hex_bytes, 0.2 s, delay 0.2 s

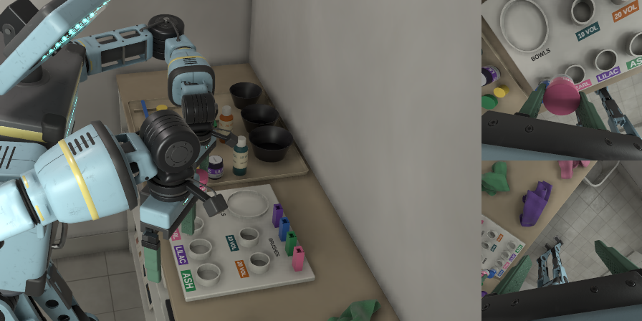R -77 752 806, 0 100 0, -37 0 -93, 110. L -63 1042 1381, 0 100 1, -42 1 -91, 54. Base. Camera 1194, 3 58 81, 100 -4 0

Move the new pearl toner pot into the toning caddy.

800800800800800800000801833915800800800999800800800
